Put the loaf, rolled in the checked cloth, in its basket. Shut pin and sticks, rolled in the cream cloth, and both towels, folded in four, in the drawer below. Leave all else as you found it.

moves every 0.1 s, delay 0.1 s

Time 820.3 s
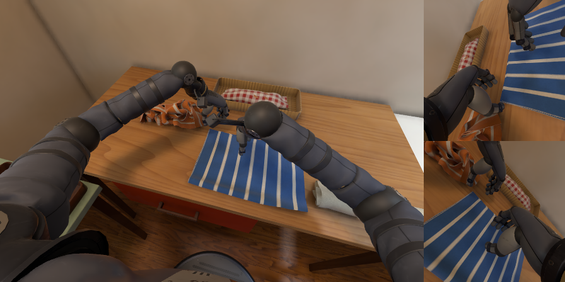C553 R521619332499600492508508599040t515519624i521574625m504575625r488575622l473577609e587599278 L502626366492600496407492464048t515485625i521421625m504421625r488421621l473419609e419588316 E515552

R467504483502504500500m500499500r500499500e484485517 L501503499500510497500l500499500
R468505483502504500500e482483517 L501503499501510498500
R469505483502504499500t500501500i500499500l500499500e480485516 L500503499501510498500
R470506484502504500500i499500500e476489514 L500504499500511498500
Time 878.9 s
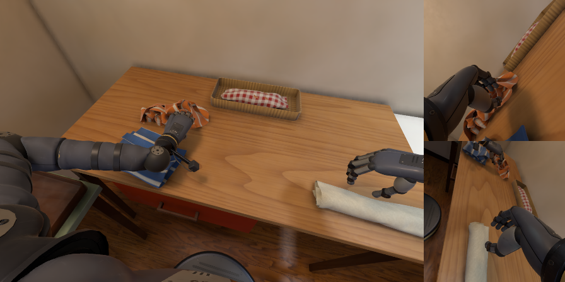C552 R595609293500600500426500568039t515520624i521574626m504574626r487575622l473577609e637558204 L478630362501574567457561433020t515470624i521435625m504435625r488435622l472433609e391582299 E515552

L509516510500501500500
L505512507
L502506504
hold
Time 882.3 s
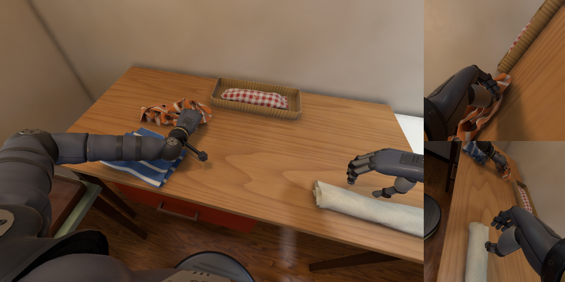C552 R595608293500600500426500568039t515520624i521574626m504574626r487575622l473577609e637558203 L485637376502573568455562435002t515460624i521442625m504444625r488448622l472446609e400587305 E515552

Lt500496500i500505500m500505500
Lt500496500i500506500m500505500r500501500
Lt500495500i500506499m500505500
Li500506498
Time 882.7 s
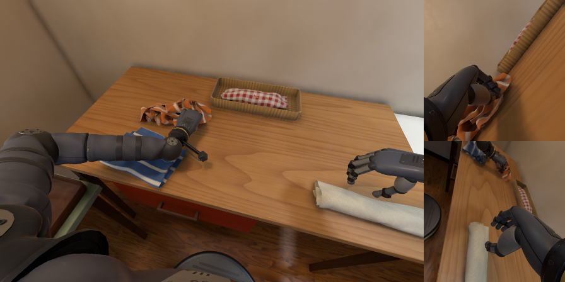C552 R595608293500600500426500568039t515520624i521574626m504574626r487575622l473577609e637558203 L485637376502573568455562435000t515458625i522447626m504450626r487453621l472451609e400587305 E515552

Lt501486495i499509497m500506497
Lt503474489i498514494m501508495
Lt504467485i497518492m501510495
hold
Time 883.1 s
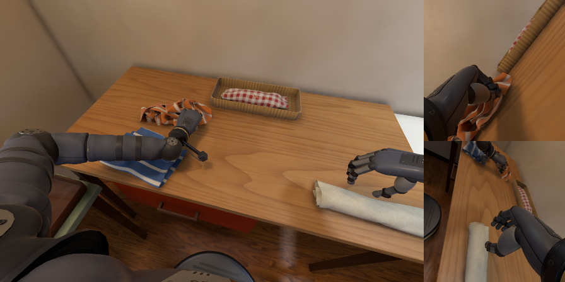C552 R595608293500600500426500568039t515520624i521574626m504574626r487575622l473577609e637558203 L484637376502573568455562435000t515455625i523449626m504452626r487453621l472451609e400587305 E515552

hold
Li497519492
L500500499t505475488i497518492m502507496
L499499498t503487494i498511495m502502497r500496500l500497500
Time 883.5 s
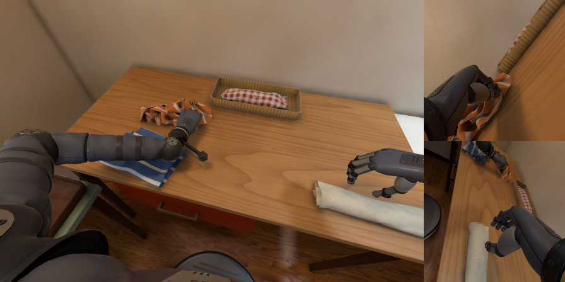C552 R595608293500600500426500568039t515520624i521574626m504574626r487575622l473577609e637558203 L484637376502573568455562435000t513451624i522448626m502454626r487453621l472451609e400587305 E515552

L499499496t502501499i499502499m501497499r500494500l500495500
L498498493t502514500i498490500m501490500r500488500l500491500
L498498491t501508501i499499499m500496500r500496500l500496500
L497497490t501515501i500492499m500489501r500491500l500491500
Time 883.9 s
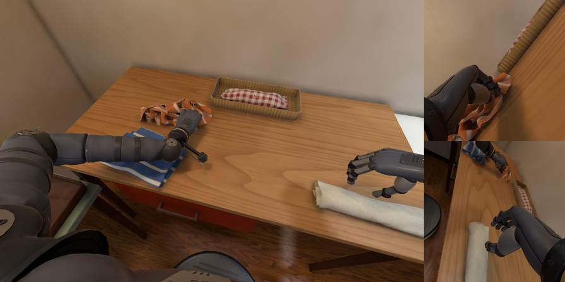C552 R595608293500600500426500568039t515520624i521574626m504574626r487575622l473577609e637558203 L484636374502573568455562435000t514453623i522446626m503450625r487447621l472446609e399587305 E515552

L497497490500501500500t500507501i500496500m501494500r500496500l500495500
L497498491t500512500i500489500m501488500r500490500l500489500
L498498491t500505500i499496500m501495500r500496500l500495500
L499499493t500507500i499493500m500492500r500493500l500492500
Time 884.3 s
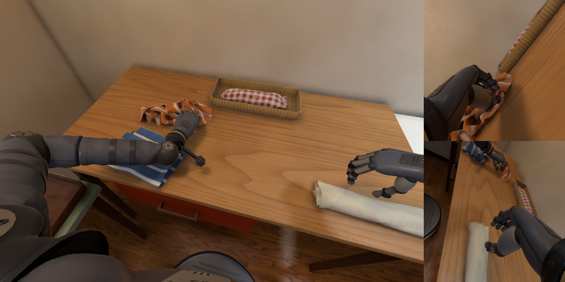C552 R595608293500600500426500568039t515520624i521574626m504574626r487575622l473577609e637558204 L483635370503573568455562435014t515468625i522439625m504439625r487438621l472437609e396586303 E515552

L499499496i500496500
hold
Lm500499500
hold
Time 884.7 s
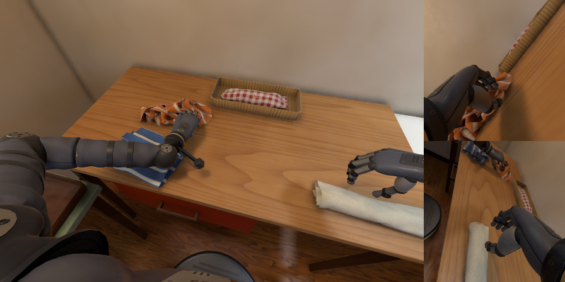C552 R595608293500600500426500568039t515520624i521574626m504574626r487575622l473577609e637558203 L482635368503573568455562435028t515474624i521432625m504431625r487431621l472429609e396586302 E515552

hold
R496499503501502501500 L498496499499499498500
R490499507502503502500t500501500i500499500m500499500r500499500l500499500 L496492497497499496500t500501500i500499500r500499500
R483498511504505503500 L492488496495499493500
R478498515505508504500r500498500l500498500 L489484496494498491500m500499500
